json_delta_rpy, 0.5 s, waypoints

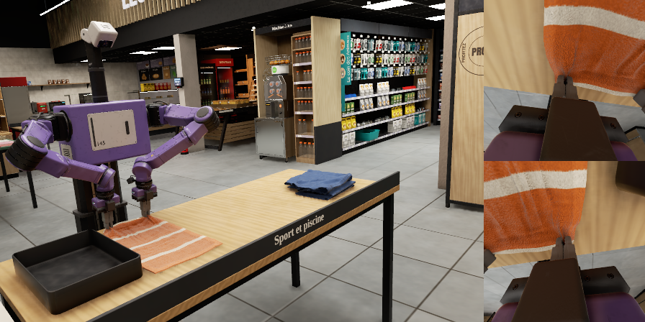R 182 -102 840, -13 1 -99, -2 -100 -1, 5. L 185 67 840, -13 0 -99, -2 -100 0, 5. Base. Camera 1599 -706 1361, -70 68 -20, 71 71 -7

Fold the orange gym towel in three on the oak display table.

{"right": {"position": {"x": 27.7, "y": -0.2, "z": 42.9}, "rotation": {"roll": 0.4, "pitch": 8.4, "yaw": -0.1}, "grip": 0.07}, "left": {"position": {"x": 27.6, "y": -0.7, "z": 43.8}, "rotation": {"roll": 0.1, "pitch": 8.3, "yaw": 0.0}, "grip": 0.07}}
